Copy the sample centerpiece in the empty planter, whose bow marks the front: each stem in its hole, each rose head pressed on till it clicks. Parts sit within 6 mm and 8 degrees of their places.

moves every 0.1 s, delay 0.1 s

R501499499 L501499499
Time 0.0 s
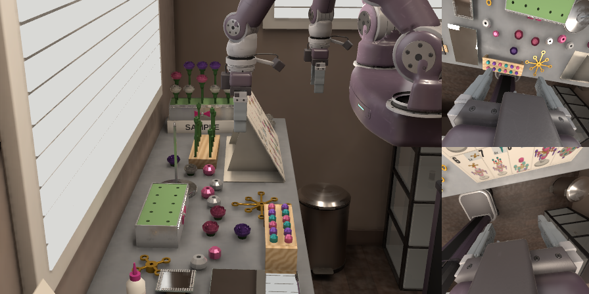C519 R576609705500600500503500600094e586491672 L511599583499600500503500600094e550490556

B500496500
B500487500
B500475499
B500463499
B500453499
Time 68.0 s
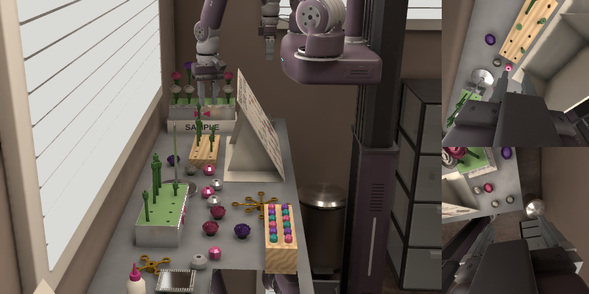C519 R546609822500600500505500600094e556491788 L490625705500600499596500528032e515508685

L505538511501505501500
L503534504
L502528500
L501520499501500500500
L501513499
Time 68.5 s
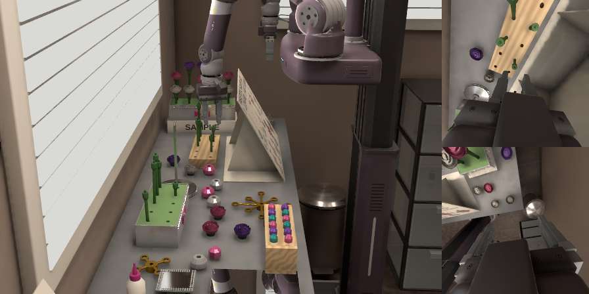C519 R546609822500600500505500600094e556491788 L491642709500600500598500522032e513522690

L501507499
hold
hold
hold
hold
L500506499
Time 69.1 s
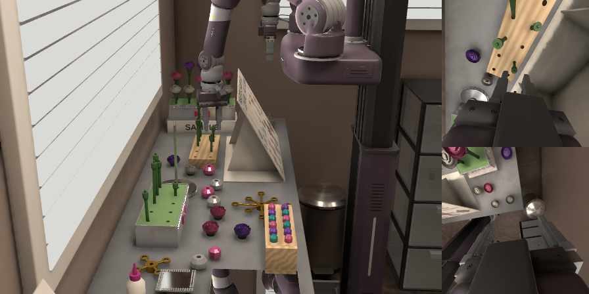C519 R546609822500600500505500600094e556491788 L491645709500600500598500522032e512524690

L499513498
L499519497
L499521498
L500518498
L501513499
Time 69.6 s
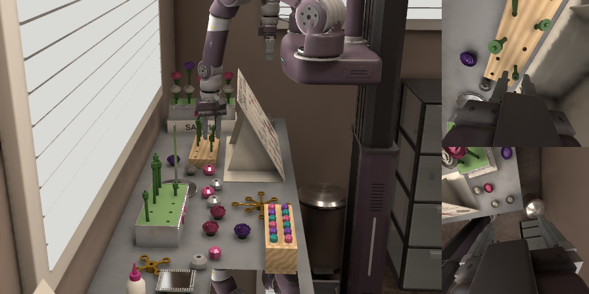C519 R546609822500600500505500600094e556491788 L491655709501600500598500522032e510533691

L501507499
hold
hold
L501499499500500500468
hold
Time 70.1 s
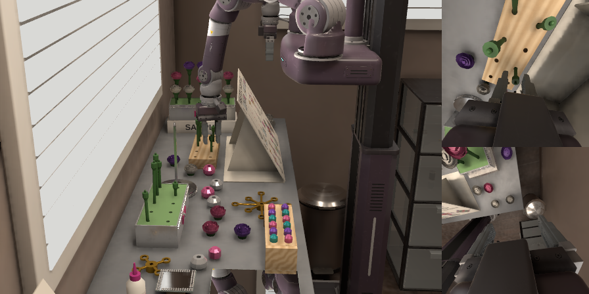C519 R546609822500600500505500600094e556491788 L491657709500600500598500522017e510535691

hold
hold
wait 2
L500492499
L500485499
L501475499
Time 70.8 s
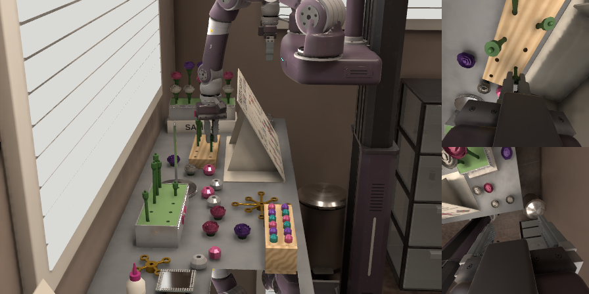C519 R546609822500600500505500600094e556491788 L490654709500600500598500522013e510532691

L500469496500499500500
L497474482500496500500
L494485465500492500500
L491489452500488500500
L490489446499487500500
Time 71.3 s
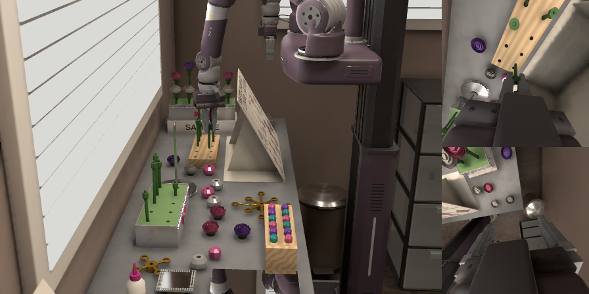C519 R546609822500600500505500600094e556491788 L488643697500600501595500532013e508520682

L490488443499486499500
L490488444499486500500
L490488444499486500500
L489488444499487500500
L489488443499486500500
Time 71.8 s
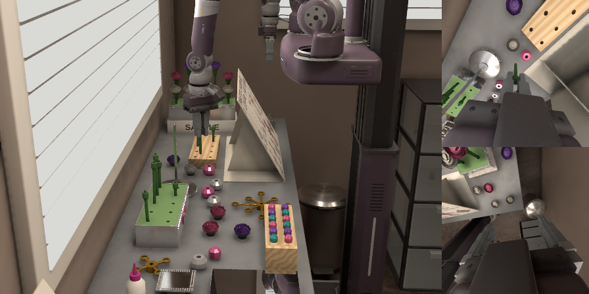C519 R546609822500600500505500600094e556491788 L482637668500600501584500554013e502513661

L490489443499486500500
L490489444499486500500
L489488443499486500500
L489488443499487500500
L489488443499487500500
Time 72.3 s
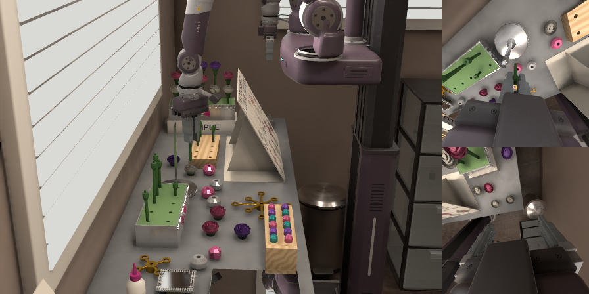C519 R546609822500600500505500600094e556491789 L476631638500600501568500573013e500508639

L489488443499486500500
L489488443499486500500
L489488443499486499500
L489489443499486499500
L488492443499486500500
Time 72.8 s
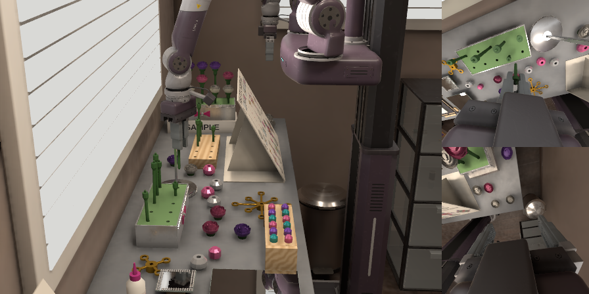C519 R546609822500600500505500600094e556491789 L471625609500600501548499588013e503507620

L489497444499487500500
L491510453499489500500
L493523464499491501500
L496529477499494501500
L499528488
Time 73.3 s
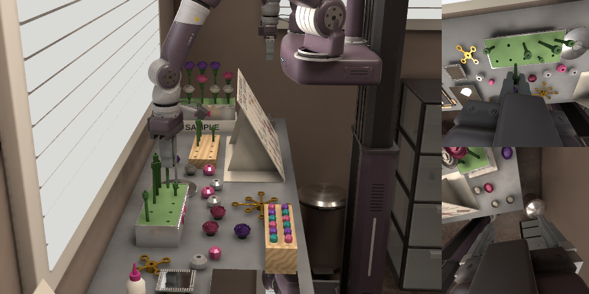C519 R546609822500600500505500600094e556491789 L466631587500600501531499595013e502518607

L500522496
L501515499
L501507500
hold
hold
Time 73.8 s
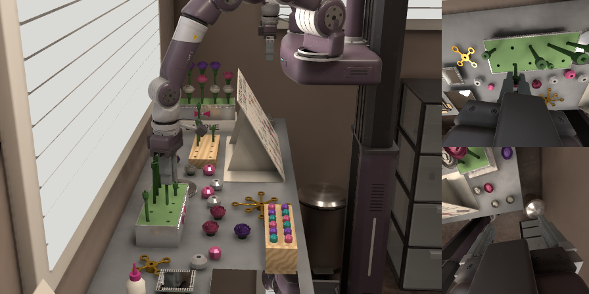C519 R546609822500600500505500600094e556491788 L466639586500600500530500595013e501524605

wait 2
L505503496
L509506494
L507507495
L503506498
L501505500
